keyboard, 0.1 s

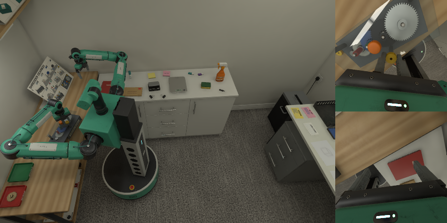R -750 1192 1362, -1 100 0, 28 0 96, 110. L -787 1267 883, 0 100 1, 79 0 61, 26. Base. Camera 1406, 0 79 61, 100 0 0

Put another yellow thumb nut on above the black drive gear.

L> r1 e12 x26
